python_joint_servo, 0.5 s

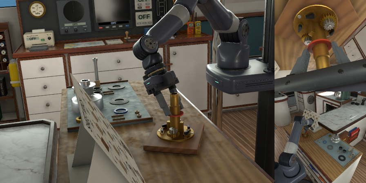R joints -36 64 51 34 68 79, 488 457 967, -28 44 -85, -84 -55 0, 53. Torso joints 581. Base. Camera 784 1475 1368, -17 -94 -30, -98 19 -6
arm.servo_j([-0.631, 1.110, 0.886, 0.598, 1.180, 1.381])
arm.gripper.move(0.053)
torso.move(0.581)
base.move(0.000, 0.000, 0.000)

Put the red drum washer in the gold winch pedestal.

arm.servo_j([-0.631, 1.153, 0.893, 0.611, 1.138, 1.349])
arm.gripper.move(0.047)
